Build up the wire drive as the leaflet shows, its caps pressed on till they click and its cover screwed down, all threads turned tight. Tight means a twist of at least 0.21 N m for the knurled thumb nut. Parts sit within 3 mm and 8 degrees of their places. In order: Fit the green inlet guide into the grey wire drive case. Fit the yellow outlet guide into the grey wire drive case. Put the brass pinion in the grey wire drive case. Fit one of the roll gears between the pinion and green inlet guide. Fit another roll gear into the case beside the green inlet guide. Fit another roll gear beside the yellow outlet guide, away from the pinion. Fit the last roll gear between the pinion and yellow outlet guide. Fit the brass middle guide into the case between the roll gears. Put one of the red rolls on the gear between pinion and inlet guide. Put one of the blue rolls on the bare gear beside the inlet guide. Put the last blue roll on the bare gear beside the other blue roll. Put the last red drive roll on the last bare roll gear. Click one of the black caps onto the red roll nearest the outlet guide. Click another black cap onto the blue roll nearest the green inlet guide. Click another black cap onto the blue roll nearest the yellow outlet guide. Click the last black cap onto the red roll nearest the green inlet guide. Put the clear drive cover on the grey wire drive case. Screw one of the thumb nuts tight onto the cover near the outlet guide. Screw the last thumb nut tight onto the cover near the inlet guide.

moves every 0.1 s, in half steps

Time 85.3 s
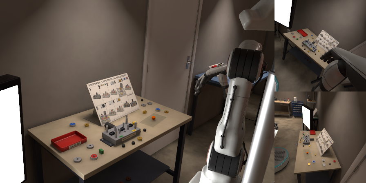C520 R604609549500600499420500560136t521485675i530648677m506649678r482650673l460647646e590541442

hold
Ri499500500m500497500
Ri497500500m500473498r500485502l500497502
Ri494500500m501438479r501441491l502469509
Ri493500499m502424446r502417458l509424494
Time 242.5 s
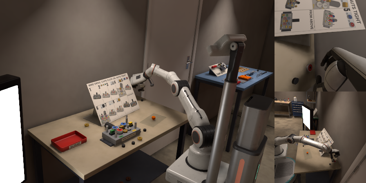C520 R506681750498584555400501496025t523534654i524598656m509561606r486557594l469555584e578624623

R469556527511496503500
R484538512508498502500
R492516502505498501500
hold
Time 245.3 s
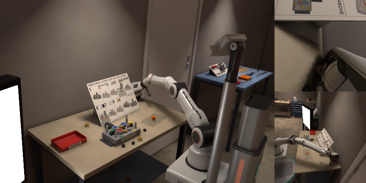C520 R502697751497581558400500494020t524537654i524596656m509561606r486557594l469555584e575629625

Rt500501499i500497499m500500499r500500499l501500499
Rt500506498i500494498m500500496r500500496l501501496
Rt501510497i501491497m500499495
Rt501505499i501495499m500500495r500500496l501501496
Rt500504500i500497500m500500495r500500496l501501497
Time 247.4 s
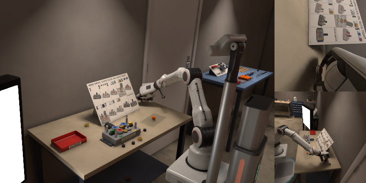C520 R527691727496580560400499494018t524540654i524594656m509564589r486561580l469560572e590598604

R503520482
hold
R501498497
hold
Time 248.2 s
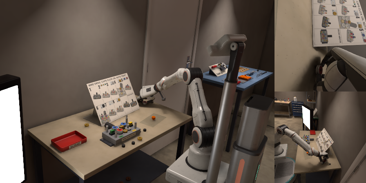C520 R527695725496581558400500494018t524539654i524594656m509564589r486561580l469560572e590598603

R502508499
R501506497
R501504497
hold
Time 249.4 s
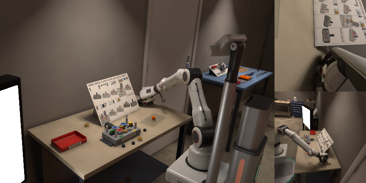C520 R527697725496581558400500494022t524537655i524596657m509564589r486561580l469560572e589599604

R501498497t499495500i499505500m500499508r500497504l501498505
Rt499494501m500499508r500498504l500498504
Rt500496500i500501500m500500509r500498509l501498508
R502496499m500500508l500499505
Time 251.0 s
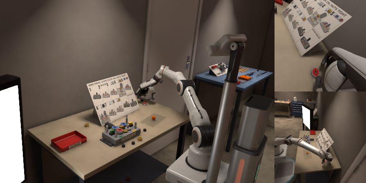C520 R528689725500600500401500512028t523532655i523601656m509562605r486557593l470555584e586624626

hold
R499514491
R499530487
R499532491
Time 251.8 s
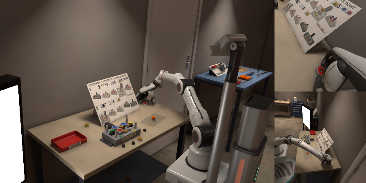C520 R527699723500600500401500512028t523532655i523601656m509562605r486558593l470556584e586623625

hold
R502500499
Ri500500501
hold
R501500497t501505500i500498501
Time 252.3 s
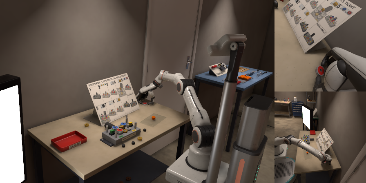C520 R528699723500600500401500512028t523532655i524601656m509562605r486558593l470556584e586623625

Rt501507500i500495501
Rt501507500
Rt500499500i501495500
Ri500499500
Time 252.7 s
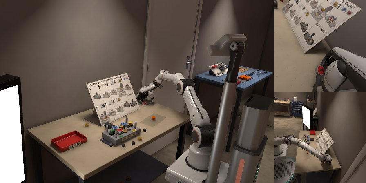C520 R527698723500600500401500512020t524538655i524597657m509562605r486558593l470556584e586623625

Rt500502499i501497499m500500499r500500499l500500499
Rt500507497i501493497m500500496r500500496l500500496
Rt501511497i502490497m500499495l501500496
Rm500500495r500500496l501501496
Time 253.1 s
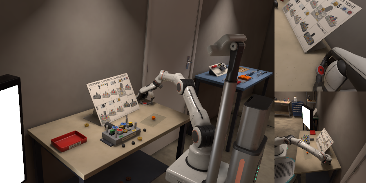C520 R528699723500600500401500512018t524538654i525594655m509562602r486557590l470556581e586623625

Rt501510497m500500495r500500496l501501496
Ri501491497m500500496r500500496
Rm500500496r500501496l500501497
Ri501490497m500500496r500501496l500501497
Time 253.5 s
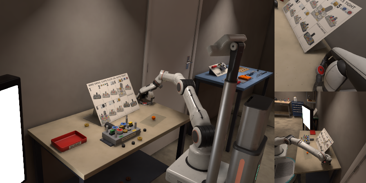C520 R528699723500600500401500512017t524539654i525594655m509561596r486557585l470557577e586623625

R501496497m500500496r499501496l500501497
R501488497m500500496r499501496l500501497
R500476496
R498458489m500502498r500502498l500501498
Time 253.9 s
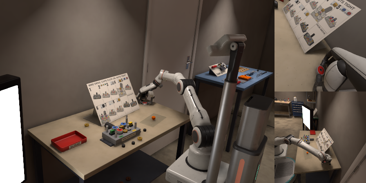C520 R528697723500600500401500512018t524539654i524594656m509562591r486559581l469558573e587622625

R498446480500502500500
R499440466500512500500m500502498r500502499
R500442452500524500500
R498444437500532500500
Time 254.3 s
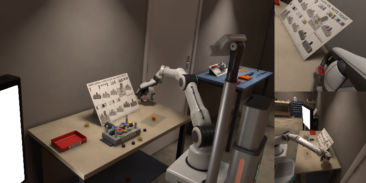C520 R527687718500600500402500518019t524539654i524594656m509564589r486560580l469559572e588610616

R495448424500536500500
R492454414500538500500
R491458406500540500500
R490462399499542498500
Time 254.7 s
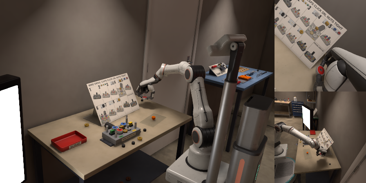C520 R526677702499600500411499545019t524539654i524594656m509564589r486561580l469559572e591590592

R490468399499542498500
R488474400499540498500
R487480406499538498500
R485486414499534498500
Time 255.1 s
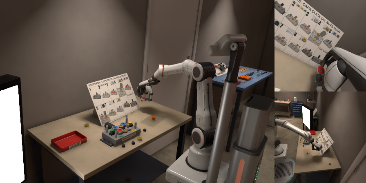C520 R523671678499600500432499573019t524539654i524594656m509564589r486561580l469559572e596581569

R484490417498532497500
R486492420498532497500
R485494423498532497500
R480496414498528497500
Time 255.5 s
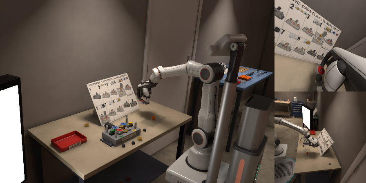C520 R520670661499600500452500588019t524539654i524594656m509564589r486561580l469559572e602579555

R476496403498522497500
R474498395499514498500
R474498395
R473498398496500498500
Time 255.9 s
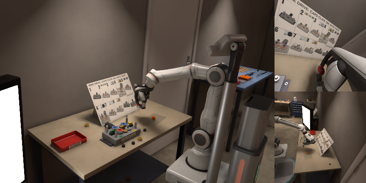C520 R514670639499600501463499593019t524539654i524594656m509564589r486561580l469559572e610579547

R470498397
R468500398
R466500397
R464500398
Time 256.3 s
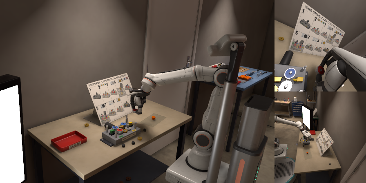C520 R508670617500600501463499593019t524539654i524594656m509564589r486561580l469559572e616580546

R462502399
R465508407
R469518423
R477526444
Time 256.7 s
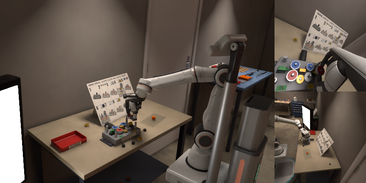C520 R500672598500600501463499593019t524539654i524594656m509564589r486561580l469559572e615579549

R484528465
R494518485
hold
hold
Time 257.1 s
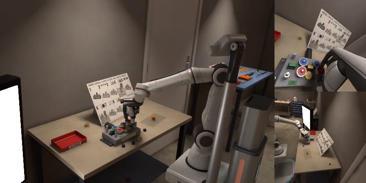C520 R498676593500600500463500593019t524539654i524594656m509564589r486561580l469559572e612579550

R501498502
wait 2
R501498502
R502500503
hold
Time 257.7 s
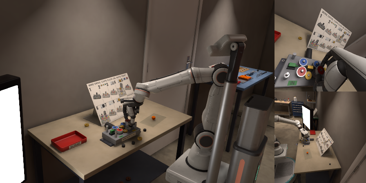C520 R498676593500600500463500593019t524539654i524594656m509564589r486561580l469559572e612579550

Rt500509498i502490496
hold
hold
R504508502
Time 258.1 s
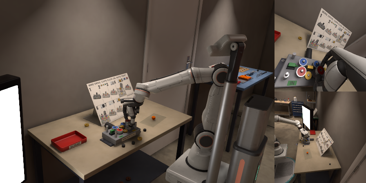C520 R498676593500600500463501593019t524539655i525593656m509564589r486561580l469559572e612579550

R505518504
R504518502
R501510502501500502500
R500506500
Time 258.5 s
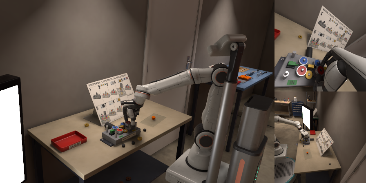C520 R498680594500600500462500593019t524539655i525593656m509564589r486561580l469559572e611579550

R502508499
R503508501
R503506501
R501502502
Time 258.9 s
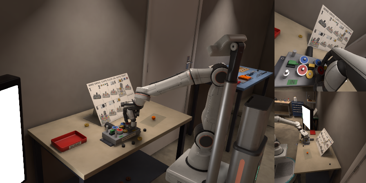C520 R499682593500600500462500593019t524539655i525593656m509564589r486561580l469559572e611579550

hold
hold
R502498499
Rt500507498i501492497
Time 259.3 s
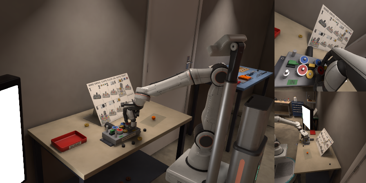C520 R499682593500600500462500593019t524539655i525593656m509564589r486561580l469559572e610579550

Rt500502499i500497499
Rt500499500i500501500
Rt500499500
Rt500498500i500502500
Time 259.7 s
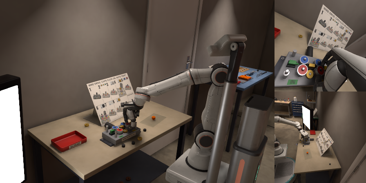C520 R499682593500600500462500593021t524537655i524595656m509564589r486561580l469559572e610579550

Rt500498500i500502500
R501500502t500497500i500504500m500499505r500498503l500499502
Rm500499508r500497509l501497507
Ri500502500m500499508r500499507l501498505
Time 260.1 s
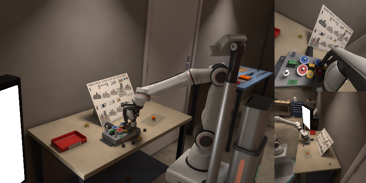C520 R499682594500600500462500593025t524534655i524598656m509563593r486558583l469557575e610579550

Ri499500500m500500509r500499504l501497505
R502496499i499500500m500499508r500500503l501499506
R503482501m500499506
R505466504m500499503r500500503l500501504
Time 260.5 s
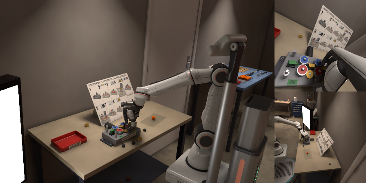C520 R499680593500600500462500593025t524534655i524599656m509562604r486558589l470555583e611579550

R521456513500504500500r500500503
R541456523500510500500m500500501r500500503l500500501
R562474536500522500500
R577496545499536498500r500499502
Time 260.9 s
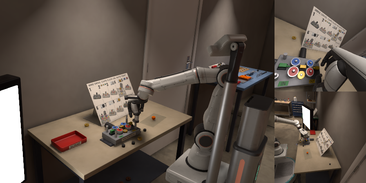C520 R507672598499600500471500596025t524534655i524599656m509561605r486558593l469555584e619580548

R580518546499542498500
R577534545501542497500
R566550538501540497500
R552560530501538497500
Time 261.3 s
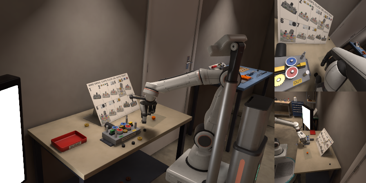C520 R523679607499600499501501600025t524534655i524599656m509562605r486557594l469555584e621580546

R532558519502524496500
R518550511502510496500
R509528504
R503508501
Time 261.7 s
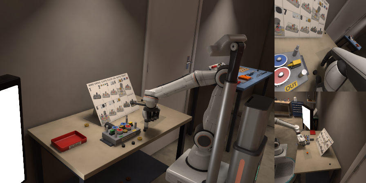C520 R527689610500600500512500599025t524534655i524599656m509562605r486557594l469555584e617580547

hold
hold
R498518504t500504500i500497500
R494534506t500506500i500495500
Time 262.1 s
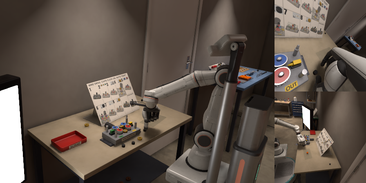C520 R527690610500600500511500599024t524535655i524598656m509562605r486557594l469555584e615579547

R496532505
R498518501t500503500i500495500
R500512500t500502500i500495500
R500512500
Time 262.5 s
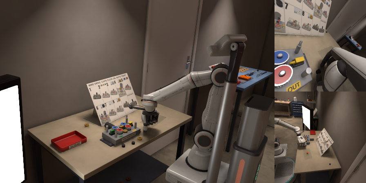C520 R526696610501600500511500599015t524540655i524592656m509562605r486557594l469555584e611579549

Rt500502500i500498500
Rt500499500
Rt501502498i501496498m500500498r500501498l501500499
Rt500499500i500499500m499500500r499500500l501500500
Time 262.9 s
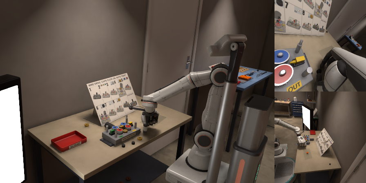C520 R526697610500600500511500599013t524541655i525590656m509561605r486557594l470555584e611579549

Rt500503499i500497499m500500499r500500498l500500499
Rt500504501i500497501m500500502r500500501l500500501
Rt500505500i500496500
Ri500496501
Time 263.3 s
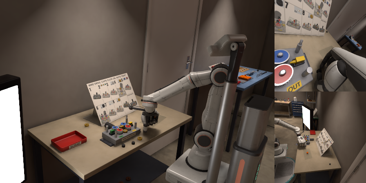C520 R526697610500600500511500599007t524545655i525586656m509561605r486557594l470555585e611579549

Rt500503500i501495500
Rt500503500i501495500
Rt500503500i501495500
Rt500499500i500499500
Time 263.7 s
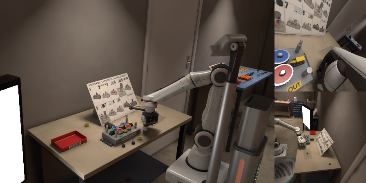C520 R526696611500600500511500599002t524548655i526582657m509561606r486557594l470555585e611579549

Rt500502499i500498498m500501498r500500499l500500499
Rt500503498i500497497m500500496r500500496l501501497
Rt500505498i500496498m500499495l501501496
Ri501495498m500500495r500500496l501501496
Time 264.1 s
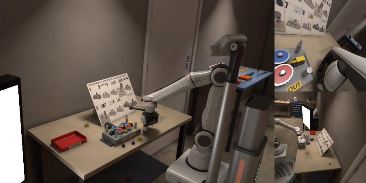C520 R526697610500600500511500599002t524548654i526581656m509561601r486557590l470556581e611579549

Rt501506498m500500495r500500496l500500497
Ri501494498m500500495r500500496l500501497
Rt501507497i501493497m500500496r500501496l500501497
R503498501m500500496r500501496l501501497
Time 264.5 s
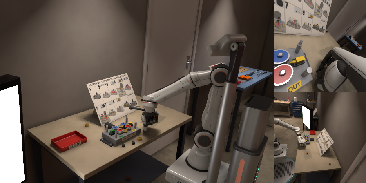C520 R526696610500600500511500599002t525548655i526581657m509562595r486558585l470558577e611579549

R502490499t500507497m500500496r500501496l500501497
R500478500
R497464499m500501497r499501497l500501497
R494452497
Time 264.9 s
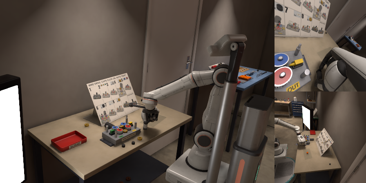C520 R526691610500600500511500599003t525548655i526581657m509562591r486559581l469559574e614579548

R485438490500502500500t500505498i501495498m500502498r499502498l500501498
R471426482
R456426472t499506497i501494497m500501499r500502499
R439434463497502499500t499507497i501493496
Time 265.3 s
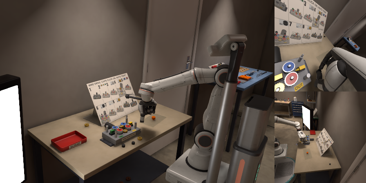C520 R518676606500600501513499599003t525548655i526581657m509564589r486560580l469560572e615579548

R425448455t500507497r500501499
R421466451
R427492454
R438514462498502501500
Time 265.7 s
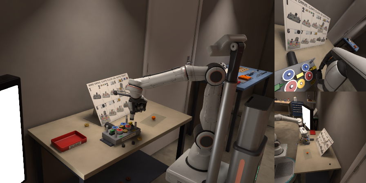C520 R503670596500600500514500599003t525548655i526581657m509564589r486561579l469560572e604579551

R460528475498502501500
R480530489
R494520497
hold
